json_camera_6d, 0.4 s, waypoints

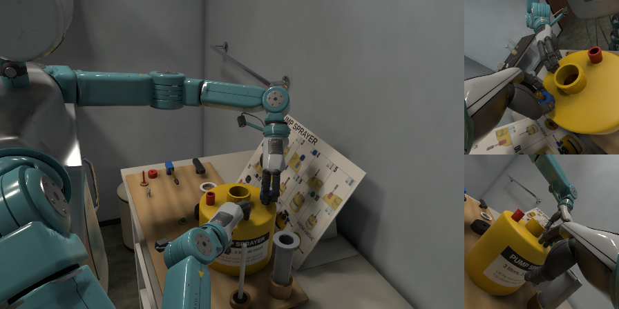R 7 174 843, 25 50 83, 41 -83 38, 69, tips 15 4 124, 24 88 125, 7 89 125. L 88 94 918, -4 89 46, -1 -46 89, 20, tips 23 -32 123, 23 -69 125, 5 -63 124. Base. Camera 696, 5 -88 -47
{"right": {"position": [0.007, 0.174, 0.843], "rotation": [-0.877, -0.250, 0.410, 0.413, -0.828, 0.378], "gripper": 0.069, "thumb": [0.015, 0.004, 0.124], "index": [0.024, 0.088, 0.125], "middle": [0.007, 0.089, 0.125]}, "left": {"position": [0.088, 0.094, 0.918], "rotation": [-0.999, -0.027, -0.028, -0.013, -0.463, 0.886], "gripper": 0.020, "thumb": [0.023, -0.032, 0.123], "index": [0.023, -0.069, 0.125], "middle": [0.005, -0.063, 0.124]}, "base": [0.000, 0.000, 0.000]}

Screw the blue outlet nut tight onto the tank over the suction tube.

{"right": {"position": [0.006, 0.192, 0.849], "rotation": [-0.874, -0.260, 0.412, 0.436, -0.794, 0.424], "gripper": 0.055, "thumb": [0.015, 0.005, 0.124], "index": [0.024, 0.087, 0.125], "middle": [0.006, 0.065, 0.121]}, "left": {"position": [0.086, 0.095, 0.918], "rotation": [-0.983, -0.123, 0.139, 0.180, -0.449, 0.875], "gripper": 0.005, "thumb": [0.015, -0.065, 0.107], "index": [0.021, -0.047, 0.118], "middle": [0.006, -0.051, 0.118]}, "base": [-0.001, 0.000, 0.000]}
